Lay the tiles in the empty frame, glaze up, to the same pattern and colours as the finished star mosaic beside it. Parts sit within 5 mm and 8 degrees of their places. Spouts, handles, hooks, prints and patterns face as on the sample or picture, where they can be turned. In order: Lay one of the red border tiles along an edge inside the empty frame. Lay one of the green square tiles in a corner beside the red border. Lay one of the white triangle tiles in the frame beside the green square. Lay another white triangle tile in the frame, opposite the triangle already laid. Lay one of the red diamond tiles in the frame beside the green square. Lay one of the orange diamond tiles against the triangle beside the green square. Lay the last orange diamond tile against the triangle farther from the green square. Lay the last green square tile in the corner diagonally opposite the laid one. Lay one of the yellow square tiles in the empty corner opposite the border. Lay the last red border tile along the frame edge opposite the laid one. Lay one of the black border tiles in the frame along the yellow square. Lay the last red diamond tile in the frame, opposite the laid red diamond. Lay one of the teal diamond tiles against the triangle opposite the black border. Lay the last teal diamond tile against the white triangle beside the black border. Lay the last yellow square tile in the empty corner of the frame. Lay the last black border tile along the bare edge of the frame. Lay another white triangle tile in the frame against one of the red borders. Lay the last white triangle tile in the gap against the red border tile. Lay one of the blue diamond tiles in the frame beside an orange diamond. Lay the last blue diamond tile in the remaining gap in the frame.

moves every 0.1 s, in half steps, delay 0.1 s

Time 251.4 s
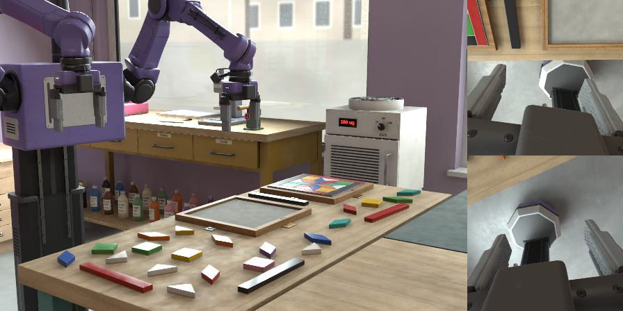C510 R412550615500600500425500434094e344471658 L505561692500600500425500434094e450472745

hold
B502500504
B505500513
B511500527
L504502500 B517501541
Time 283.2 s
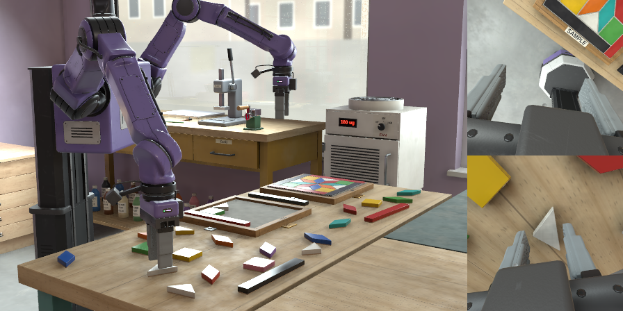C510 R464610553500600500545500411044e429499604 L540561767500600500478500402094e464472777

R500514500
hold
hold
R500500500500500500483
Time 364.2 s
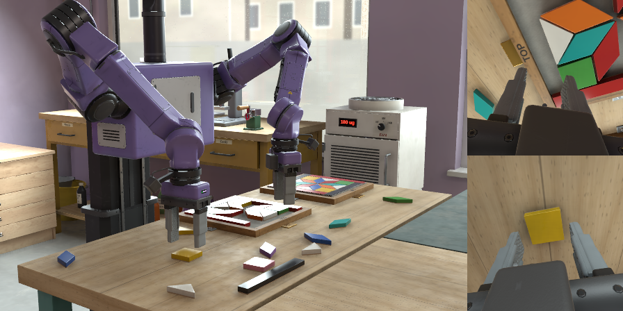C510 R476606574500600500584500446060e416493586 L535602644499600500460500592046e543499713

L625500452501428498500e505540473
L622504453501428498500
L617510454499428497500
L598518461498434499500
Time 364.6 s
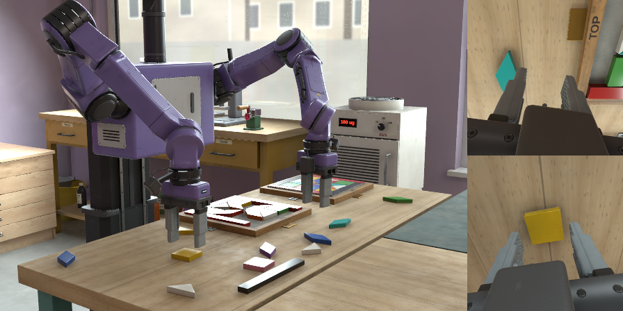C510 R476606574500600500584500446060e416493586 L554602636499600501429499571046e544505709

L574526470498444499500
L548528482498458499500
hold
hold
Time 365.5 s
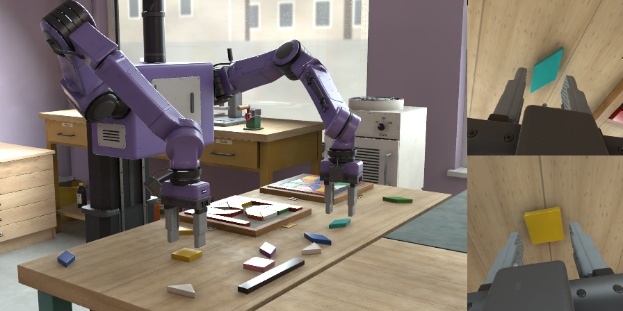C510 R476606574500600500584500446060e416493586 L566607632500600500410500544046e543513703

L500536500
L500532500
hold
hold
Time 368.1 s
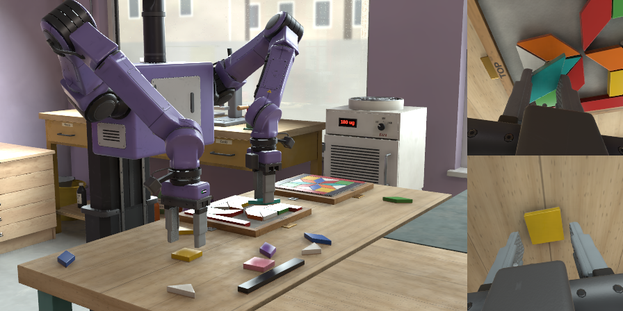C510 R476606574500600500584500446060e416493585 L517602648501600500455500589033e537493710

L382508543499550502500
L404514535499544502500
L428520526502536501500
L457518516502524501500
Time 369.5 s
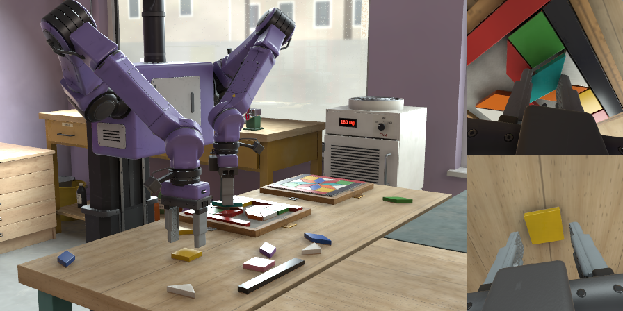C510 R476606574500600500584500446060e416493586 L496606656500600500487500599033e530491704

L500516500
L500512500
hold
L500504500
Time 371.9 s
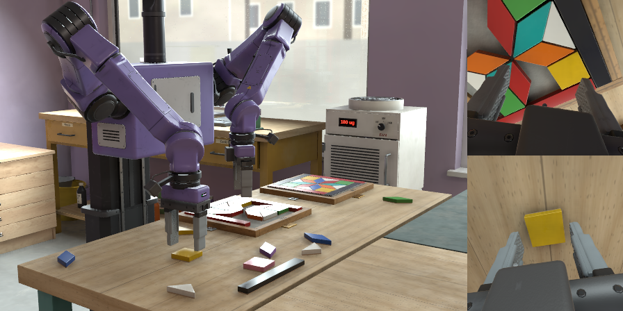C510 R475608574500600501584500446060e417494585 L508600667500600500479500598094e536487718

L606488599500476500500e530496635
L606488599501476498500e521502639
L606488599503476499500
L608490600503478499500
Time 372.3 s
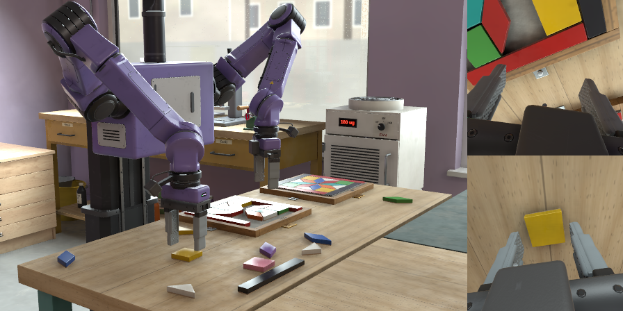C510 R476608574500600501584500446060e417494585 L525598682500600499467501594094e542486739

L609490599503476499500
L608490600501476498500e486528634
L606490599501476498500
L606490599500476500500
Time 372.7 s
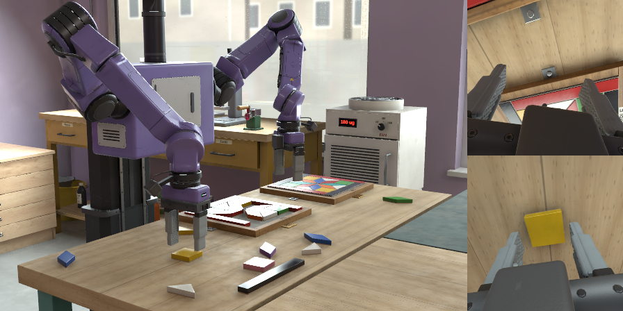C510 R476608574500600501584500446060e417494585 L541597698500600499455501589094e541489761

L602490594502476501500
L596490589503478499500e470526580
L579492574503480499500e473516556
L562494559503484499500e477494526
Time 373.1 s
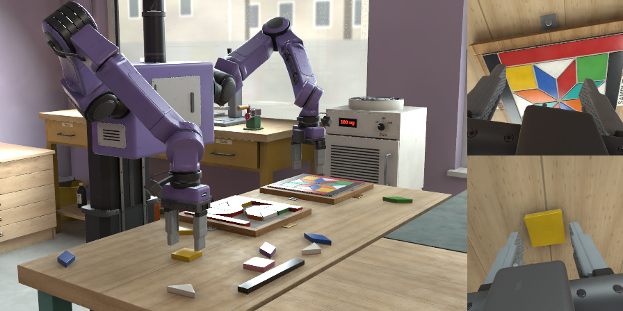C510 R476608574500600500584500446060e417494585 L557595712499600499444501583094e537494778

L542496539503488499500e482484506
L524496522
hold
hold
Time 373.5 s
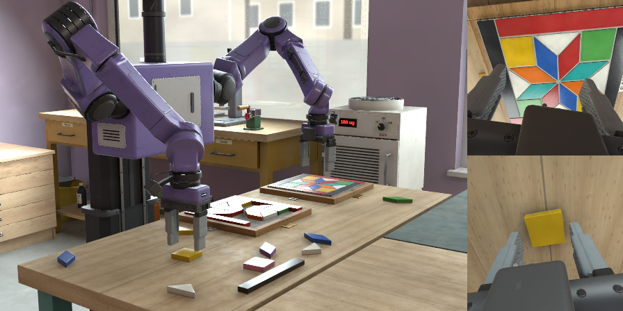C510 R475608574500600500584500446060e417494585 L563594718499600500440500580094e534493782

hold
hold
R502514501
R502528501
R502534501
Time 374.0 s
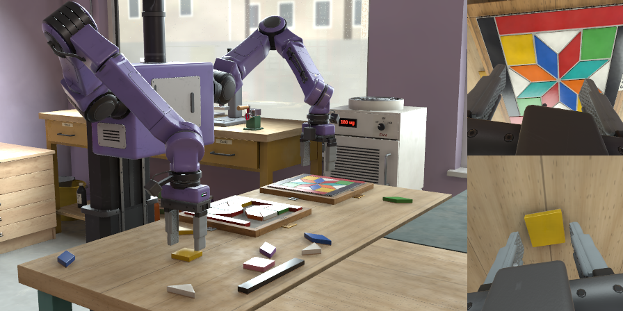C510 R476608574500600500584500446060e417494585 L563594718500600500439500579094e534493781

R500530500498502499500
R500518500
hold
R500502500500500500500
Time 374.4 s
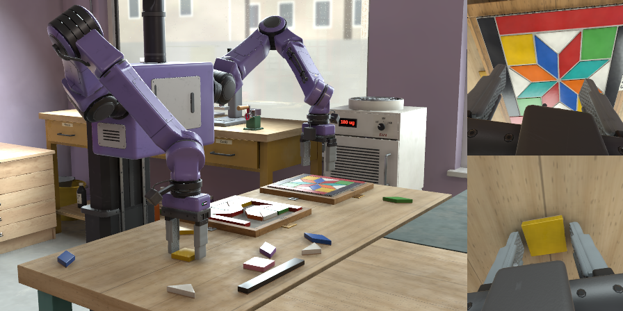C510 R476613574500600500584500446060e420496584 L563594718500600500439500579094e534493781

R500502500500500500483
hold
hold
R500500500
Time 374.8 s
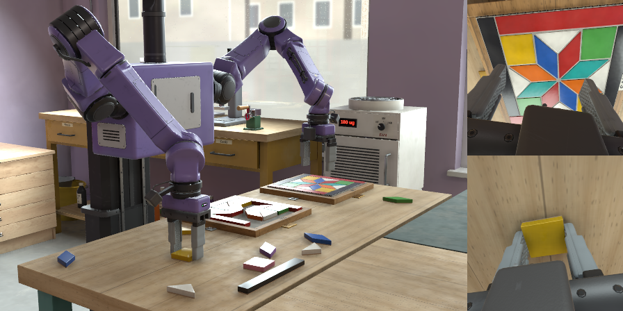C510 R476613574500600500584500446047e420496584 L563594718500600500439500579094e534493781

hold
R500500500500500500495
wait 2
R500482500
R502462504
R513440524
R528432550
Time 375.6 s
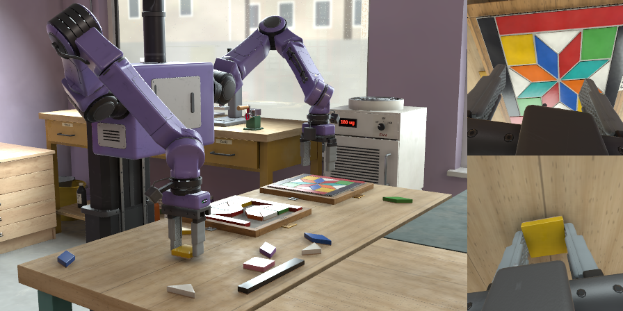C510 R476610574500600500584500446047e419495584 L563594718500600500439500579094e534493781

R549444581500502500500
R564462607500504500500e559464538
R574482622502506501500
R577494628
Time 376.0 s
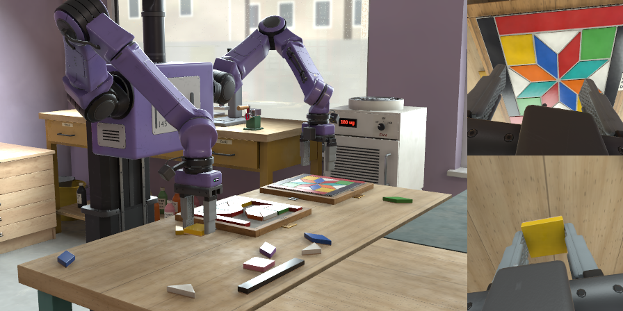C510 R483602586500600499583500445047e422488590 L563594718500600500439500579094e534493781

R577500631502504501500
R576500633500504500500
R578500634501506498500
R576500633501506498500e591498562
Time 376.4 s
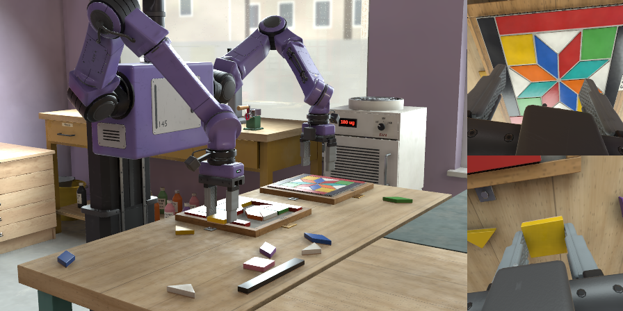C510 R495602606499600499582500443047e437485598 L563594718500600500439500579094e534493781

R575506627
R568514616501504498500
R554524591503504499500
R539530566501504498500
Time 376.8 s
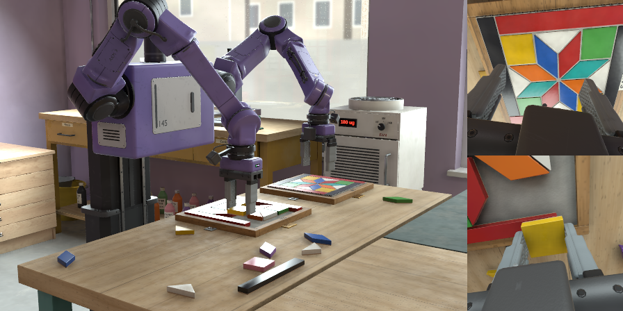C510 R506603625499600499580500441047e452485608 L563594718500600500439500579094e534493781

R523524540
R511514521
R505506508
hold
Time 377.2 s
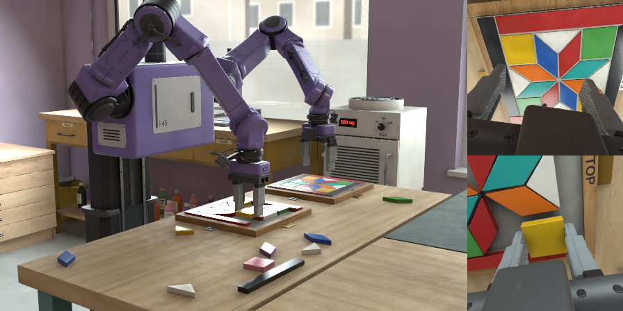C510 R510606632500600500580500439047e459487613 L563594718500600500439500579094e534493781

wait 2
R500506500
R500512500
R500518500
R500522500
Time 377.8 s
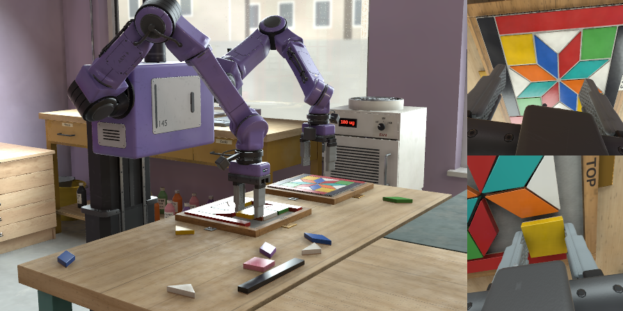C510 R510607632500600500580500440047e460488614 L563594718500600500439500579094e534493781

R500520500
R498516499
R498510499
hold
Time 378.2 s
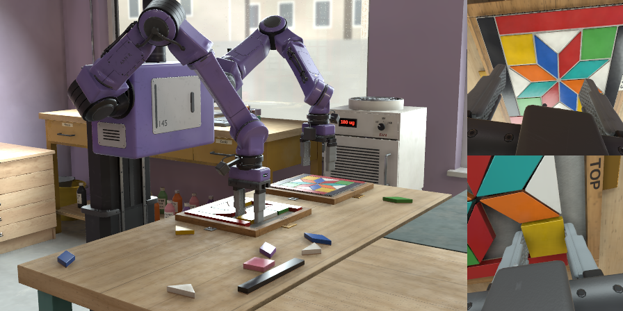C510 R510610632500600500580500439047e461489614 L563594718500600500439500579094e534493781

R499502502
hold
hold
R500500500500500500510
R500500500500500500505
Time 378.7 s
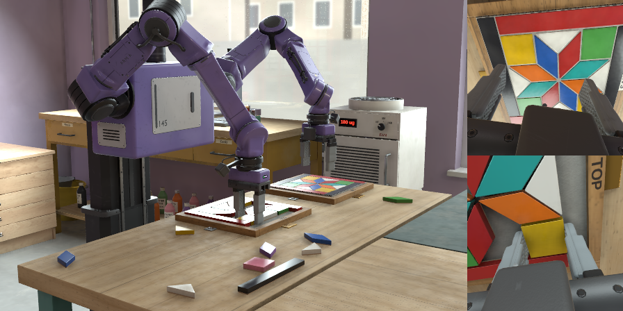C510 R510611632500600500580500439047e462490614 L563594718500600500439500579094e534493781

hold
R500500500
R500490500
R499474497
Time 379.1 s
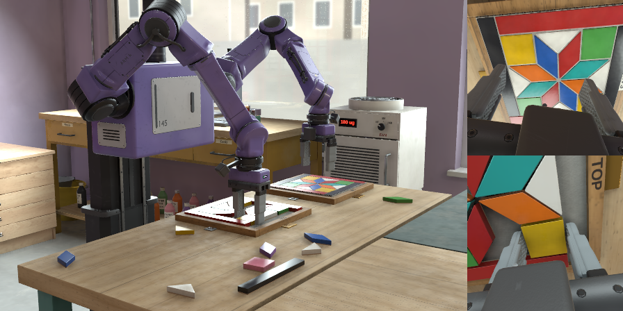C510 R510611632500600500580500439052e462490614 L563594718500600500439500579094e534493781

R502456480
R504448451
R509452416502500501479
R511468385
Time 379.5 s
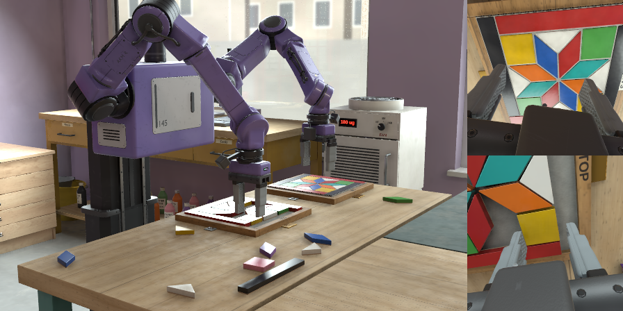C510 R511605629500600500580500439052e458487612 L563594718500600500439500579094e534493781

R514484366
R513496356500502500500
R514498354e467540435
R512500353e471544440
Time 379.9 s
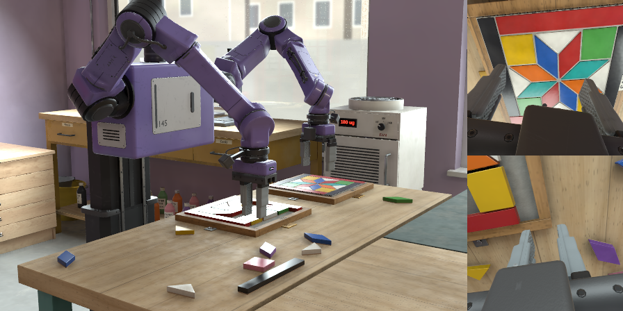C510 R513602609500600501579501439031e452490602 L563594718500600500439500579094e534493781

R512500353e475548445
R513500351e482550452
R513502351e488552458
R515500352e495556462
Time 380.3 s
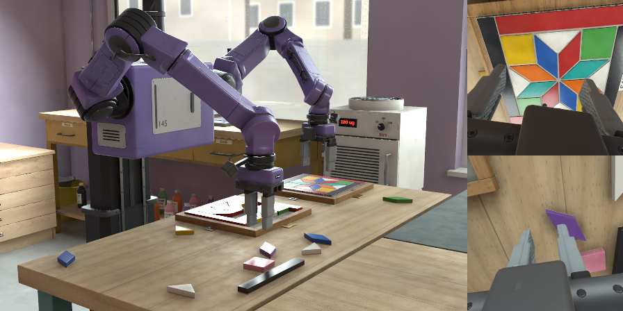C510 R515602586500600501579500439031e447497593 L563594718500600500439500579094e534493781

R513500351e502562466
R514500354
R512504357
R514508366
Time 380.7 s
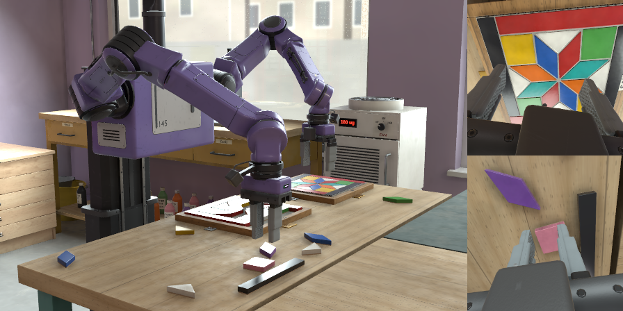C510 R518602563500600501579501439031e447506587 L563594718500600500439500579094e534493781

R511518385
R509528412
R506528443
hold
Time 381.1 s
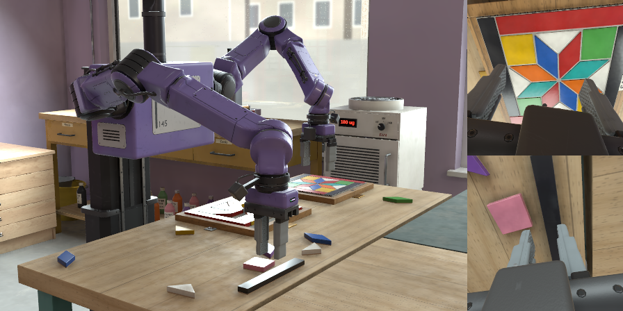C510 R519605546500600501579501439031e451518585 L563594718500600500439500579094e534493781

hold
hold
hold
hold
R502516501
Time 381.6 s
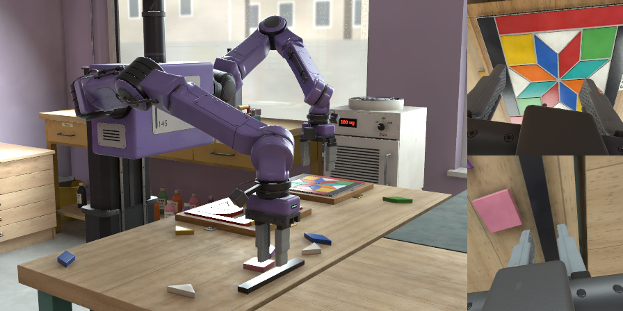C510 R520606543500600500579500439031e453522586 L563594718500600500439500579094e534493781

R502530501
R502536501
R502530501
R502520501
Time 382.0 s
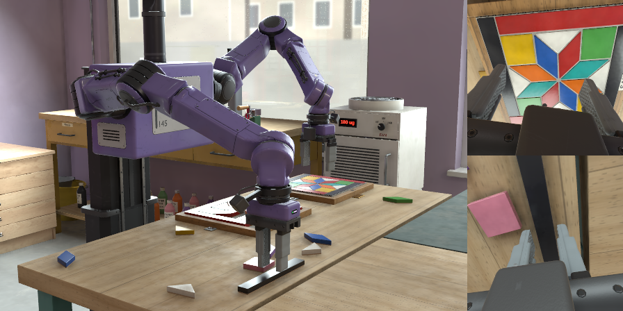C510 R520610543500600500579500439031e454525586 L563594718500600500439500579094e534493781

hold
hold
R500500500500500500487
hold
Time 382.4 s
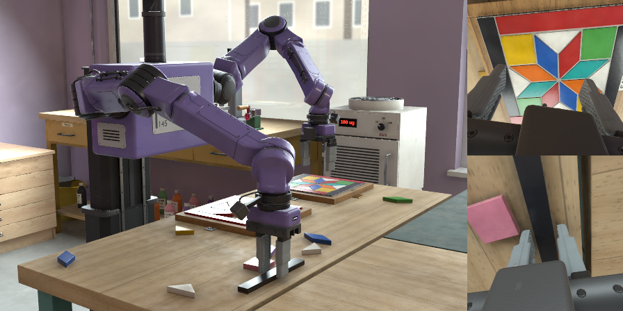C510 R520612543500600500579500439031e455526586 L563594718500600500439500579094e534493781

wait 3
R500500500500500500494
hold
hold
R500480500
R500462507
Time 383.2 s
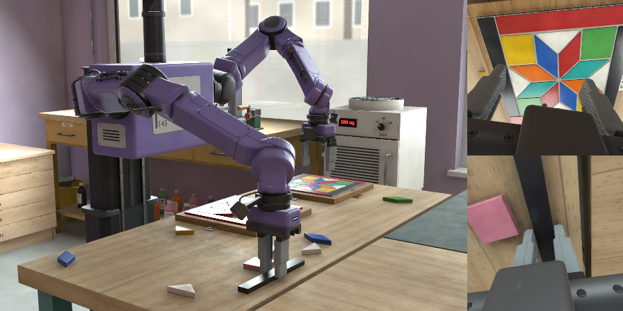C510 R520612543500600500579500439024e455526586 L563594718500600500439500579094e534493781

R502444532
R503438565
R504450601
R505468627e480420514
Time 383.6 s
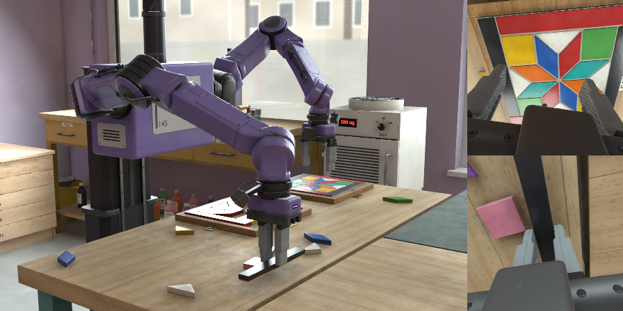C510 R520606547500600500579500439024e453519586 L563594718500600500439500579094e534493781

R506486644e489428522
R508494650e498438527
R508498652e508444533
R507500654
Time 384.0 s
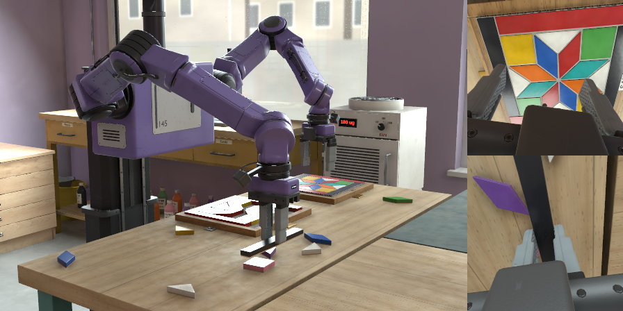C510 R521602567500600500579500439024e450507589 L563594718500600500439500579094e534493781

R507500654
R506500656
R507500654
R507500654
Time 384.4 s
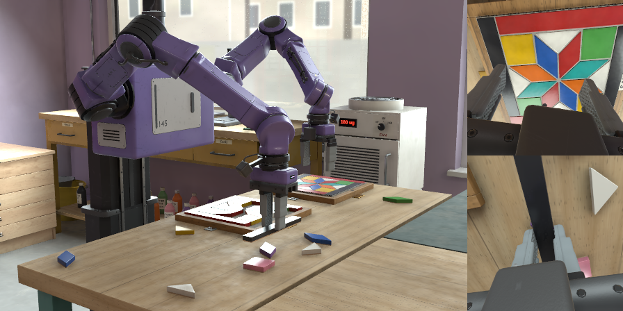C510 R523602591500600500579500439024e453499596 L563594718500600500439500579094e534493781

R508498652
R508500652e538476565
R506502644500498500500e538482565
R505508634
